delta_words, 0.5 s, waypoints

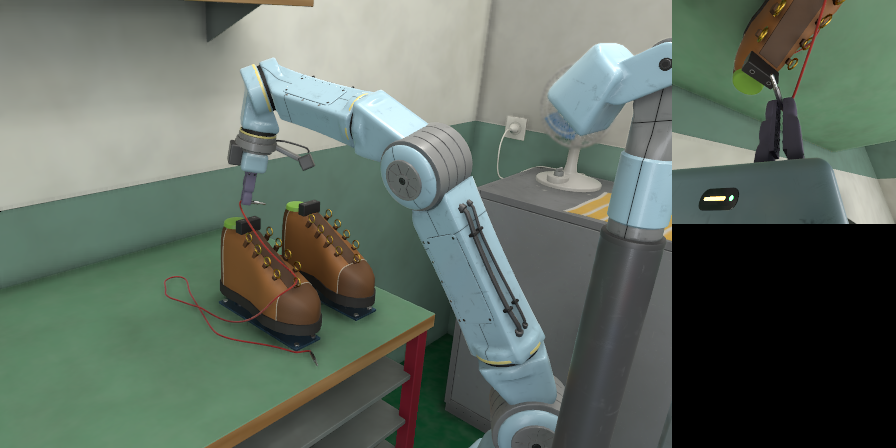R -143 320 955, -17 98 0, 23 4 -97, 5. Base. Camera 563, 2 36 93, 100 -5 0

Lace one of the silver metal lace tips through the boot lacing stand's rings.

R right 52 up 27 away 4 tipnear 1 cw 50 tipleft 7 close 5 B500500500
